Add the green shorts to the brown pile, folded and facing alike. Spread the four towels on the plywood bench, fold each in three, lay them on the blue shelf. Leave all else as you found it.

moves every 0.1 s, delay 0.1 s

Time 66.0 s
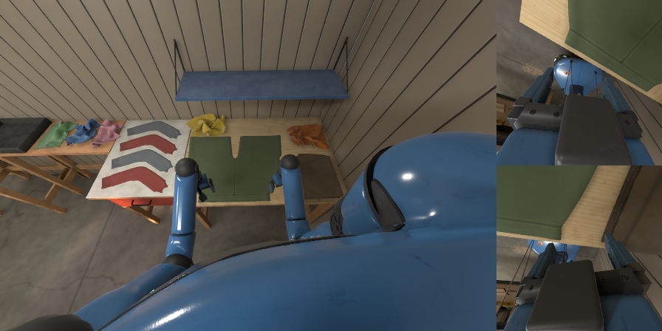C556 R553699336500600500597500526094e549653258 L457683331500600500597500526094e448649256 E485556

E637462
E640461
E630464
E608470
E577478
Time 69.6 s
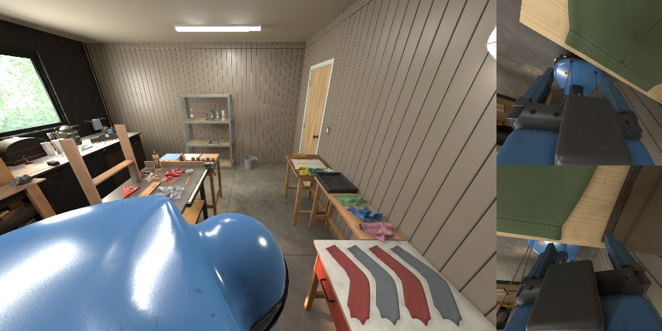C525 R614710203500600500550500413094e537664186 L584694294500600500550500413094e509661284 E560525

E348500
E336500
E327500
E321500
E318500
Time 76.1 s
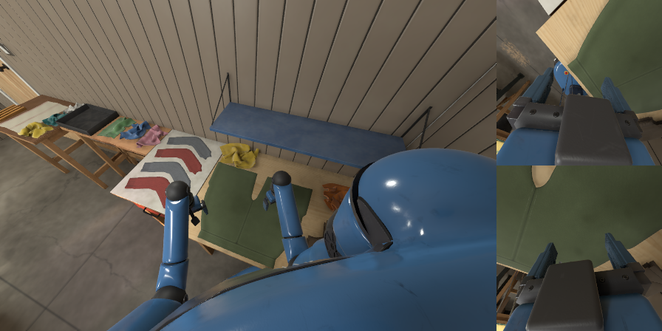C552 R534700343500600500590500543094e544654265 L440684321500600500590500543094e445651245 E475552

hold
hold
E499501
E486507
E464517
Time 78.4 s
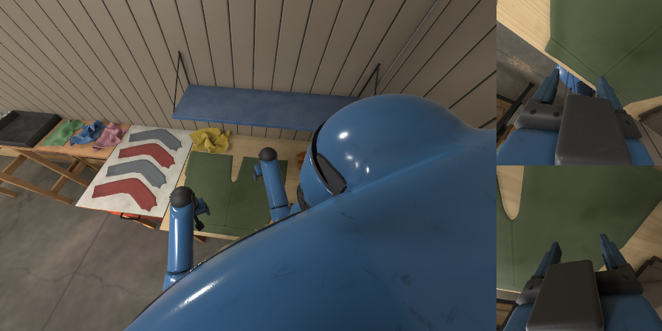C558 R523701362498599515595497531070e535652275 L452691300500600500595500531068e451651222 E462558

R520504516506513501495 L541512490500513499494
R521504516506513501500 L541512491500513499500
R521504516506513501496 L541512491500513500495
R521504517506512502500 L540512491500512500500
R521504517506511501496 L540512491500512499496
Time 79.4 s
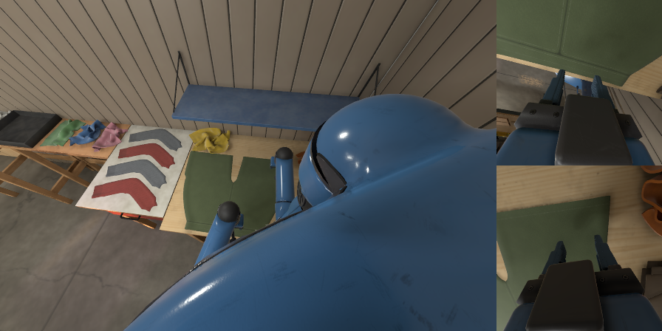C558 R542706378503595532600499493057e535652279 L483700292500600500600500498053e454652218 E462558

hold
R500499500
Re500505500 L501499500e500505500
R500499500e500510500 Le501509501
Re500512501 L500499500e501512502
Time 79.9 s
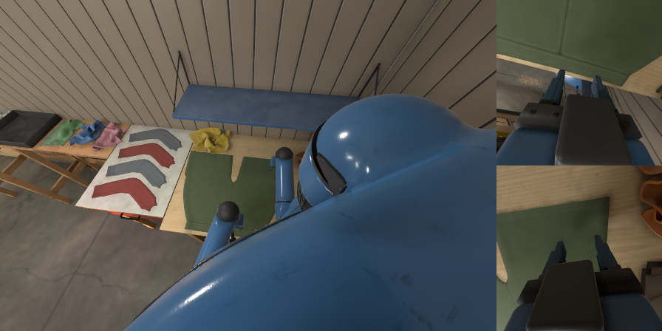C558 R542705378503595532600499493057e535653279 L483699292500600500600500498053e454652219 E462558

Re500513501 Le501512502
R500500500e500511501 L500500500e501511502
Re500507501 L500500500e501507501
hold
hold
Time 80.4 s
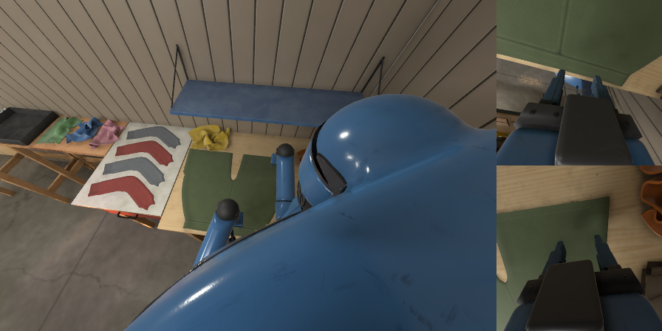C558 R542699378503595532600499493057e535652279 L483693292500600500600500498053e454652220 E462558

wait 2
R499500500
R498500500 L499500500 B500500499
R497500501500499500500 L498500500 B500500497
R495500502 L498500499500499500500 B499500496
R493500502500499500500 L497500499 B499500495
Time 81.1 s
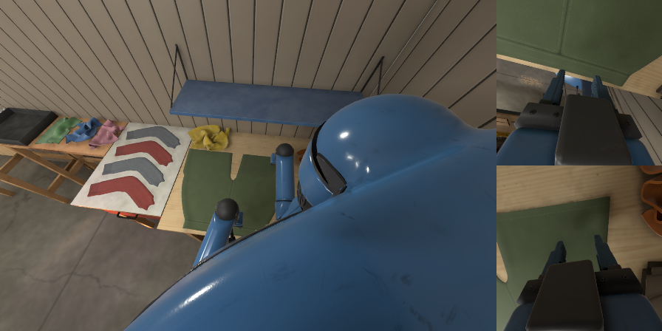C558 R541699378503595532600499494057e535652280 L483694292500600500600500499053e454652219 E462558

R492500502500499500500 L496500499500498500500 B499500493
R491499502500498501500 L495500499 B499499491
R489499503500498501500 L495500499500498500500 B499499490
R487500504500498500500 L494500499500498500500 B499500489
R485500504500497500500 L493500499500497500500 B498500488
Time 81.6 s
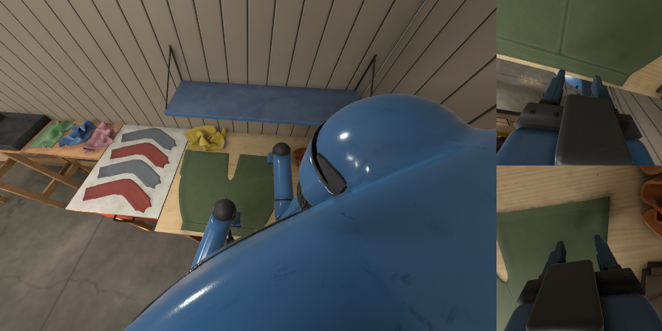C558 R536699379502595532600499497057e535652281 L480694292500600500600500502053e453652218 E462558

R484500504500497500500 L492500499500497500500 B498500487
R483499504500497500500 L492499498500497500500 B498500486
R481499504500497500500 L492499498500497500500 B498500484
R479500504500496500500 L491500498500497500500 B498499483
R479500504500496500500 L490500498500496500500 B498500482
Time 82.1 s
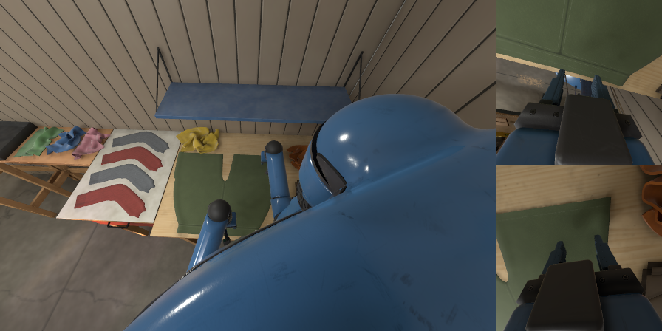C558 R526699382500595532600499503057e535652284 L476694291500600500600499508053e453652217 E462558

R478500504500496501500 L490500498500496500500 B497500482
R476500504500496501500 L489500497500496501500 B497500481
R475499503500496500500 L489500496500496501500 B497499480
R475499503500496500500 L488500497500496500500 B497499478
R474500503500496500500 L488500497500496500500 B497500478
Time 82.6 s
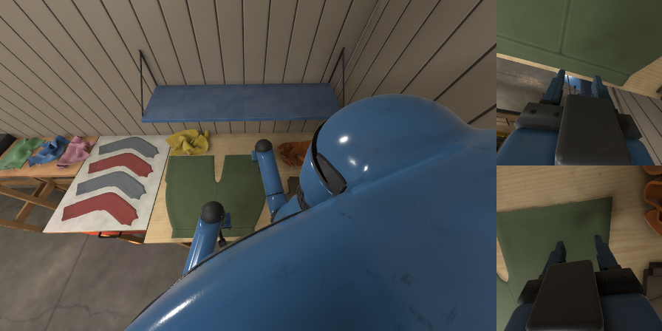C558 R513699384498595532599499510057e533652288 L470694290500600500599500516053e452652214 E462558

R473501503500495500500 L488500496500495500500 B497500478
R472500502500495500500 L487500495500495500500 B497500477
R471499501500495501500 L488499495500495500500 B497499476
R471499501500495501500 L488499495500495500500 B497500476
R471499501500495500500 L488500495500495500500 B496500476
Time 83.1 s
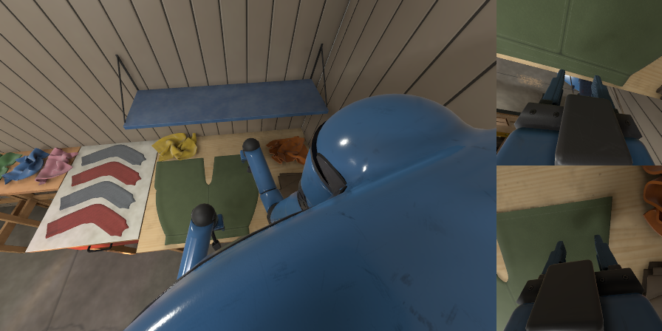C558 R497700385495595531598499519057e530651292 L463694288500600501597499525053e451652210 E462558

R471500500500495500500 L487500495500495501500 B496500476
R470499499500495501500 L487500494500495501500 B497499476
R471499499500495501500 L488500494500495500500 B497499476
R471500499500495500500 L488500494500496500500 B497499476
R471500498500495500500 L488500494500496500500 B496500476
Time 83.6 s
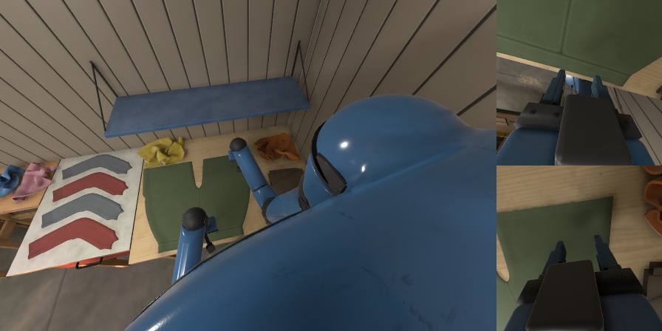C558 R481699385492595531596499529057e524649297 L456694284500600500594500534053e450652206 E462558

R471500497500495500500 L488500494500495500500 B497500476
R472499496500495500500 L489500493500495500500 B497500477
R472499496500495500500 L489500493500495500500 B497500477
R473500497500495501500 L489500494500495500500 B496499478
R474500496500495501500 L490499494500496501500 B497499478
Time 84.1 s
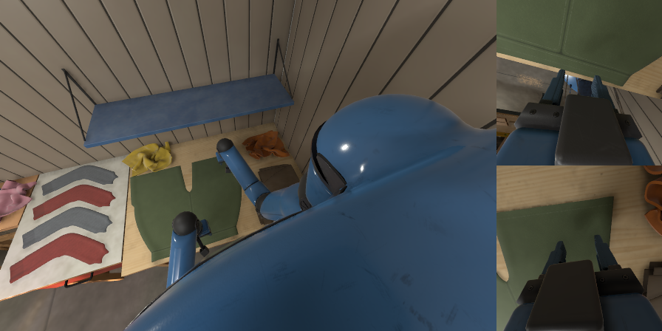C558 R465699383489595530593499538057e518647301 L450694281501600501591499542053e451652202 E462558

R475499495500496500500 L491499493500496501500 B497500479
R476499495500496500500 L491500493500496500500 B497500479
R476500494500496500500 L490500493500496500500 B497499480
R478499494500496500500 L491500494500496500500 B498500481
R479500495500496501500 L492500494500496500500 B498500483
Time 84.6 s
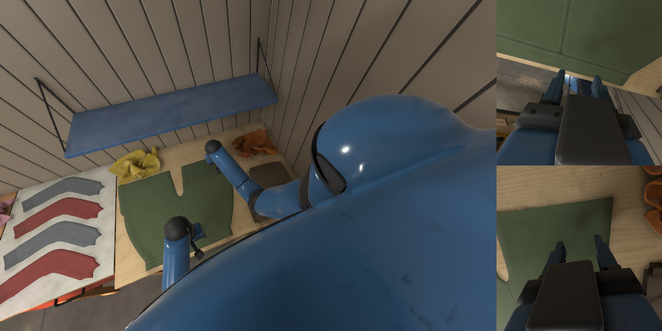C558 R451699380487595529589499545057e512645303 L444694277500600501587500549053e451652199 E462558

R480500495500497501500 L493500494500497500500 B498500483
R482500495500497500500 L493500495500497500500 B498499484
R483499495500497500500 L494500495500497500500 B498500485
R484499495500497500500 L495500495500497500500 B498500487
R486500495500497500500 L495499495500497501500 B498500488
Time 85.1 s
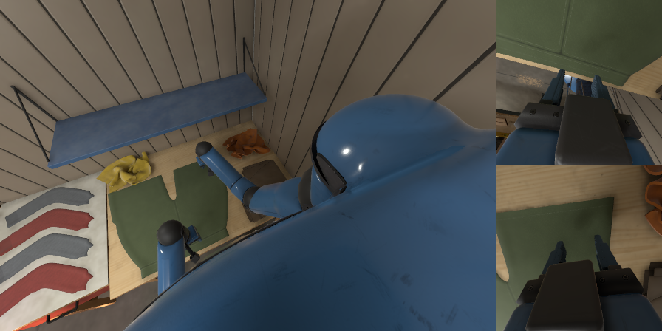C558 R441699377485595528587499550057e507643304 L440694274500600501584499555053e453651196 E462558

R487499496 L495499495 B498499489
R489499497500498500500 L496500496500498500500 B498500490
R491500497 L497500498 B499500492
R493500497500499500500 L497500498500499500500 B499500493
R494500498500499500500 L497500498499499500500 B499500495
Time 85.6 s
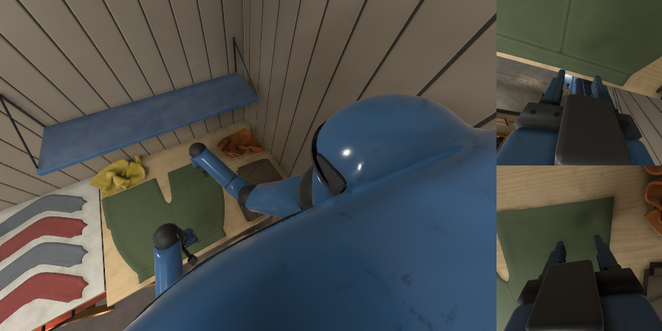C558 R435699375484595528585499553057e503642305 L438694272500600501582500558053e453651195 E462558

R495500498 L498500498 B500500496
R497499499500499500500 L499500499500499500500 B500500497
R499499500
hold
L500499499
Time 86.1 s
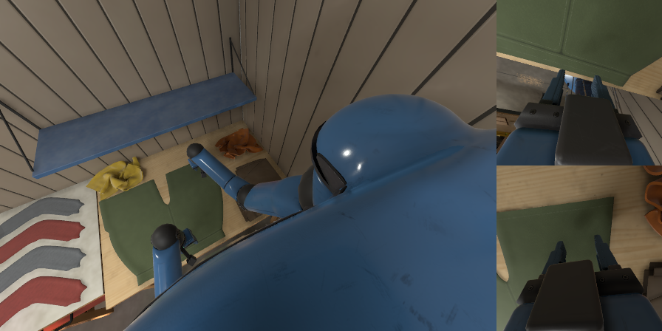C558 R433699375483595528584499555057e502641305 L437694271500600500581500559053e454651195 E462558

hold
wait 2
R500499500 L500499500
Re500506500 Le500506502
Re500510500 Le499511502
R500500500e500511500 L500500500e499511502
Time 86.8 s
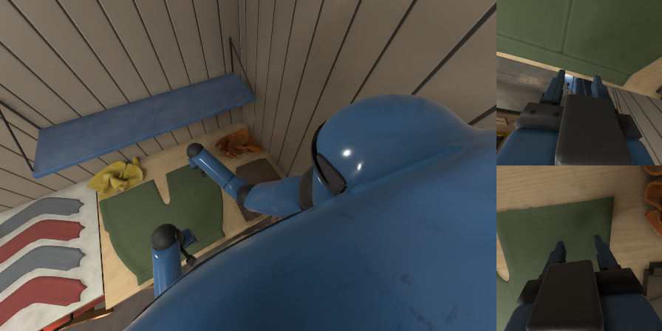C558 R433698375483595528584499555057e503642305 L437692271500600500581500559053e454652195 E462558

R500500500e500506500 Le500506502
hold
hold
hold
L501500500
R501501503 L507502503500501500500
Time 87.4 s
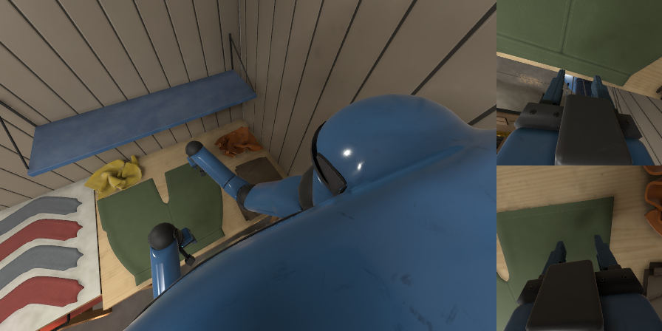C558 R433696375483595528584499555057e503641305 L437690271500600500581500559053e453651196 E462558

R502502507500501500500 L514505507500502500500
R504503511500502501500 L522508510500504500500
R505504514501503501497 L528510513500505500497
R506505515501503501500 L531512515500505500500
R505505516501503501500 L531513515500505499500
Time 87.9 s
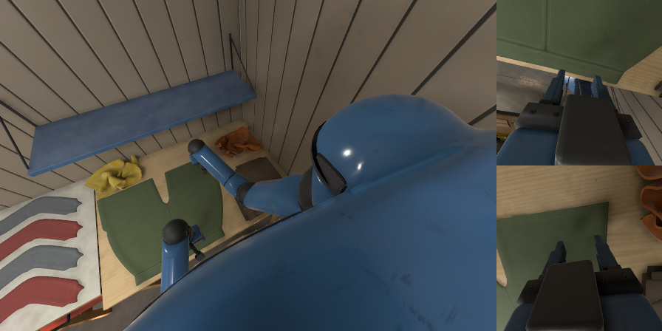C558 R435697380483594529586499552057e502640308 L448694277499600500584501554053e451652199 E462558

R505507516 L529515514500504499500
R504510515500501501500 L526518513
R503510512 L519517510500501499500
R502508508 L512513507
R501505503 L506507503
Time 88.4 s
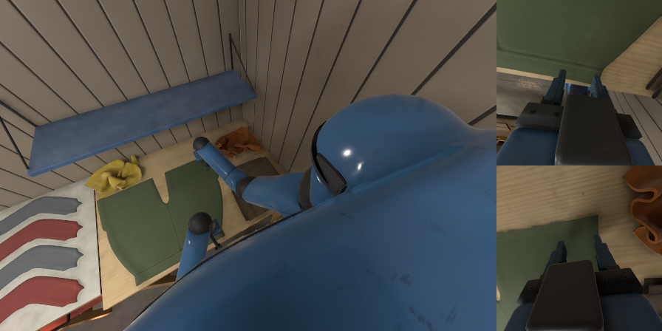C558 R437702388483594529587500549054e501637313 L462703283500600499587501549050e450652205 E462558

R501501501 L502502500501500500500
hold
hold
L500500500 E502501
E518501
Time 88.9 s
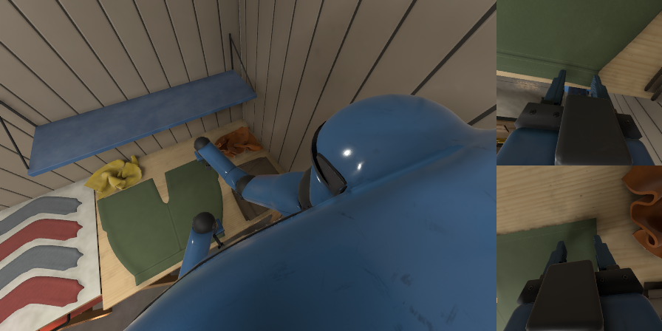C558 R437703389483594530587500550054e501637313 L463704284500600500587500549050e450652205 E462558

E548500
E581500
E605500
E612500
E600500
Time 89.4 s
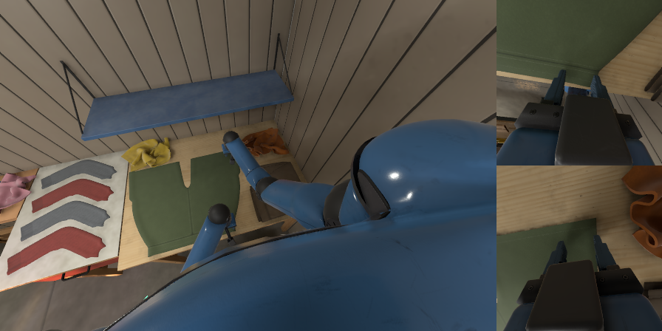C558 R495703401494594534599500516054e529637308 L483704294500600500599500516050e443652225 E482558

E570500
hold
hold
hold
hold
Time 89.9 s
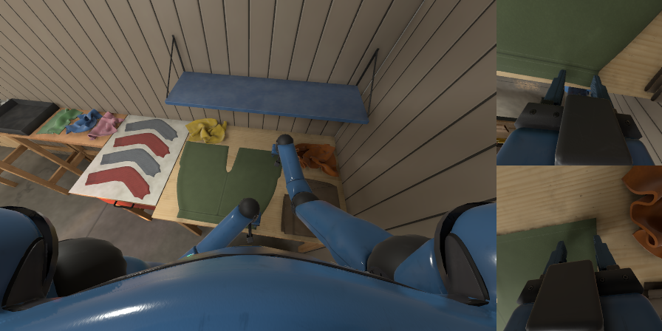C558 R546703395504594534599500486054e550637296 L502704296500600500599500486050e443652242 E500558

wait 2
L500500500
R499501500 L500502500
R498503500 L499503501
R498505501500501499500 L499505502
R498507501 L499507501
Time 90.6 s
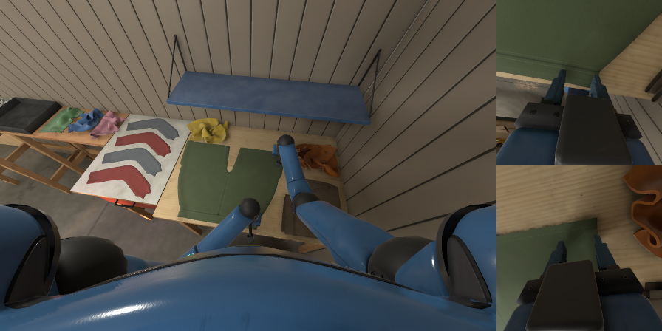C558 R546704395505594534599500485054e550637296 L502705297500600500599500486050e443652242 E500558

R497506500500500500500 L499507501
R498504500 L499505501
hold
hold
hold
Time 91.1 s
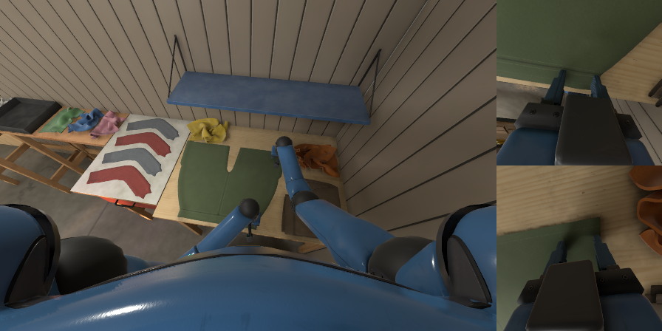C558 R545706395505594534599500485054e549637297 L501707297500600500599500486050e443652242 E500558

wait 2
R500501500 L500501500
R500502501
L500502500
hold
R500502500 L500501500
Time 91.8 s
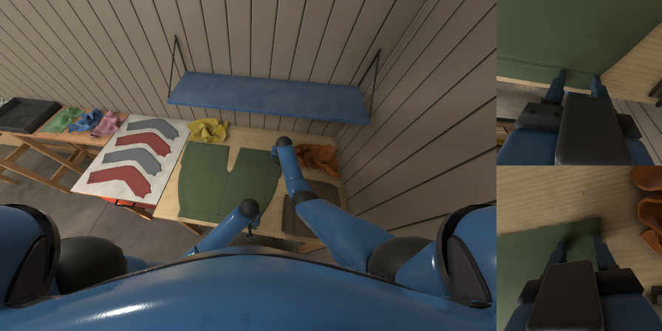C558 R545707395505594534599500485054e549636298 L501707298500600500599500486050e443652243 E500558

hold
R500503501
R499503501500500500494 L499502500499501500494
R498502500 L498502501
R497503501500500500490 L497502501500500500490
R497503501500500500490 L496502500
R496503500499500500490 L496502500500500500490
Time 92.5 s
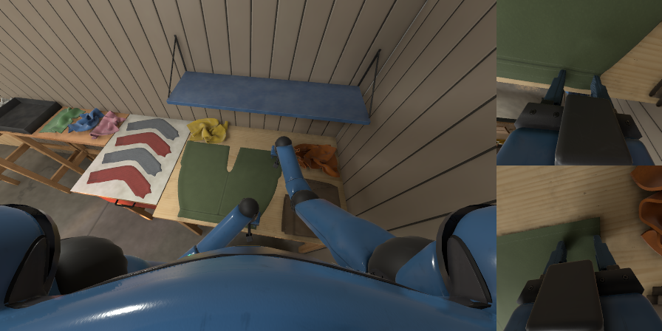C558 R544707396505594534599500485044e549636298 L500707298500600500599500485040e443652242 E500558

R496503500499500499492 L496502500500500500493
R496503500500500500490 L496502501500500501490
R497503500500500500490 L496502501
R498503501500500500490 L496502500499500500492
R497503501 L496503500
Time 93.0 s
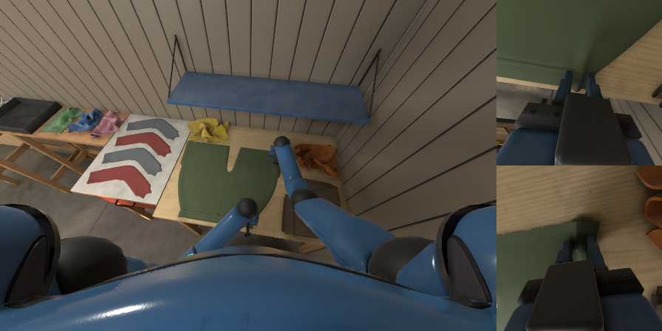C558 R542707396505594534599500485025e548636299 L499707298500600500599500485023e442652242 E500558

R497503501500500500494 L496503500500500500495
R496503501 L496502500
R496503501499500499493 L496502500499500501494
R496503501 L495503500
R497503501500500500495 L496503500500500500496
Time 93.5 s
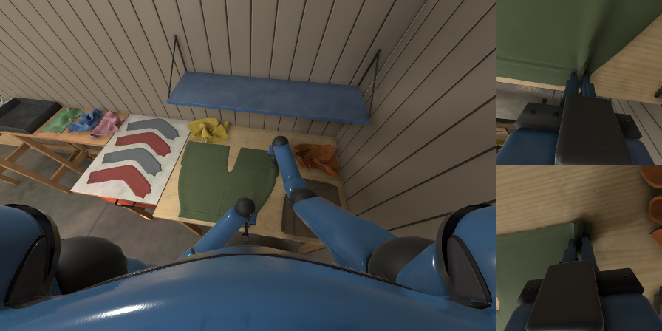C558 R540707397506594534599499485013e547635300 L497707298500600500599500485012e442652241 E500558

R497503500 L496502500
R496503500500500500495 L496502500
R496504501500500500495 L495503500
R497504501
hold
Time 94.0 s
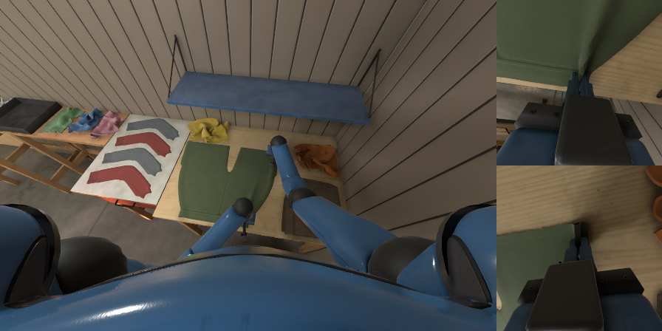C558 R538707397505594534599500485009e546635300 L496707299501600501599499485007e441652240 E500558

hold
R500503500 L498503500499500501500
hold
hold
R498499500501500500500 L497499499500500500500
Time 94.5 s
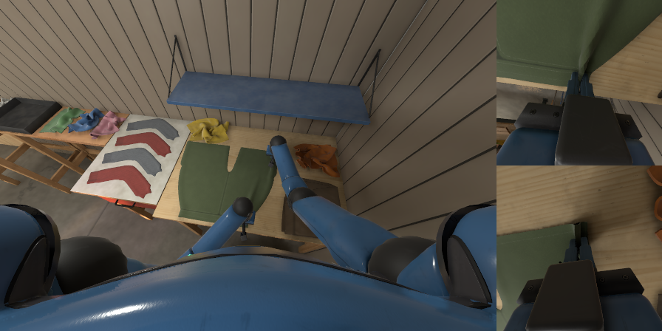C558 R538707397505594534599500485009e546635300 L496707299500600500599500485007e441652240 E500558

R495493501503500500500 L495495499501500499500
R493485501505500499500 L494490500501500497500
R491478501507500499500 L493485500502500496500
R489477501508500499500 L493484500502500496500
R489477502508501499500 L493485500502500495500
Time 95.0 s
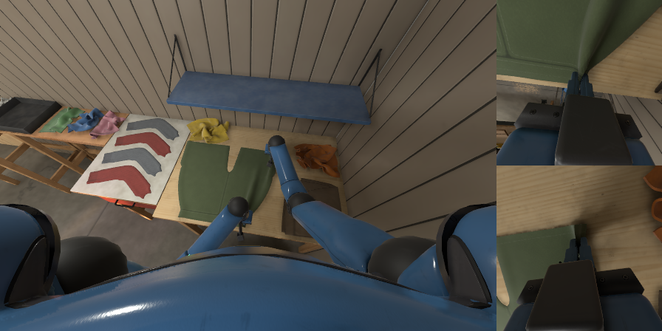C558 R535699397506591542599500485008e545639293 L493702298505600503599495485007e438651235 E500558

R487478502508501499500 L492486501502501494500
R486479502508501499500 L492487501502501494500
R486480502508502500500 L491488501503501494500
R486480503508502500500 L491488501503502493500
R484481502507501500500 L491489501502502492500
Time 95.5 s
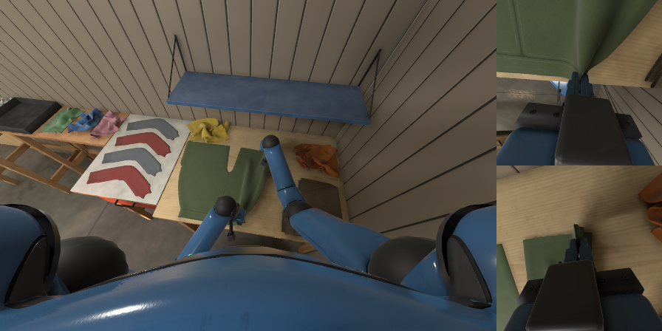C558 R527687398508582556598502483008e543641288 L488694299518598507597483482007e436650227 E500558

R483482502507501500500 L491490501502502493500
R483483503506502499500 L490492501502502493500
R482483503505502499500 L491492502502502493500
R481484503505502499500 L491493501501502493500
R481485503504502499500 L491493501501502493500
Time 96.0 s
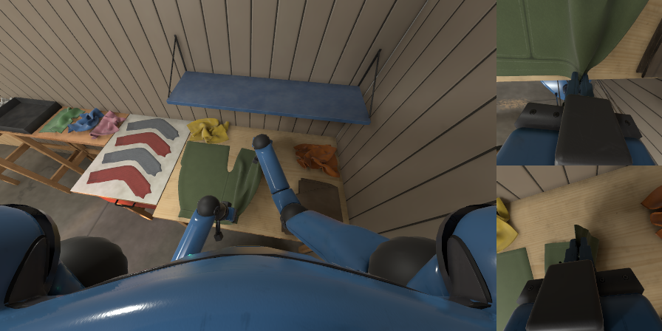C558 R517677399511576564598503480008e539641287 L483690300533594509593470477007e438648220 E500558

R481486503503502499500 L490494501501501493500
R480486503503502499500 L490494501501502493500
R480486503503502498500 L491495501501502493500
R481487503502502498500 L492495501501502494500
R484490503502501499500 L493496501500501495500
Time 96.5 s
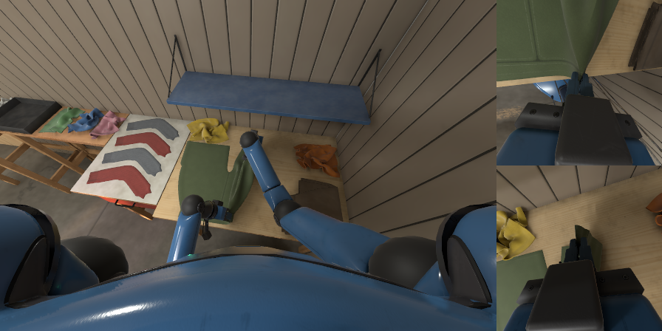C558 R507670401515572568597501476008e532638290 L478687300544589510588459474007e444647216 E500558

R490493502502501500500 L495496501500501496500
R495496500
L499499500
R500499500
hold
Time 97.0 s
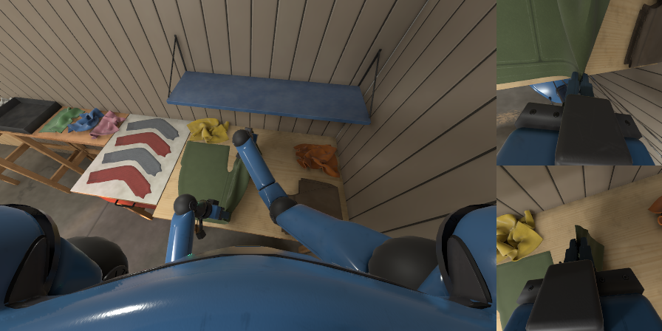C558 R503668401516571569597502475008e530637291 L476685301548587509585456473007e446648217 E500558

hold
hold
hold
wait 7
B504505509
B511514526
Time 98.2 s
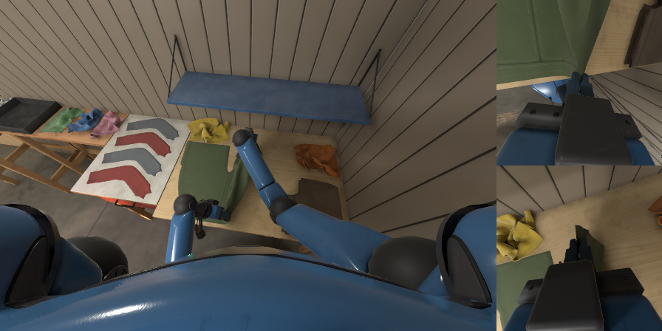C558 R502667402516571569597502475008e530637291 L476685301548587509586456473007e445648217 E500558

B517523543
B520528552
B521529553
B519525545
B512516531
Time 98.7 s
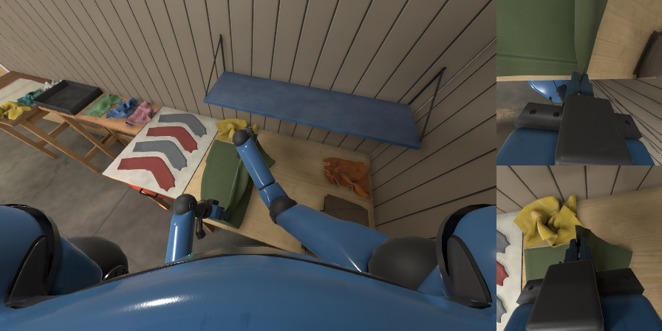C558 R504668401517571569597501475008e532636289 L477686300549587509585455473007e448647215 E500558

B504506513
hold
hold
hold
hold
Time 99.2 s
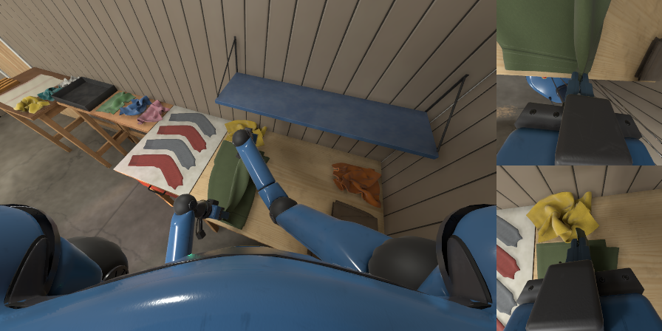C558 R502667402516571569597502475003e529637292 L475685301548587509586456473007e444648217 E500558

hold
hold
hold
hold
hold
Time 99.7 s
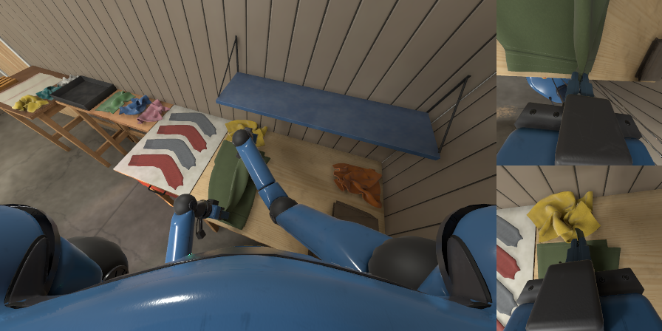C558 R503667402516571569597502475003e530637291 L476685301548587509585456473007e446648217 E500558

hold
hold
R501500500 L500500500 B500501501
R504499499 L502499499 B501501502
R507499498500501500500 L504499499500501500500 B501501504
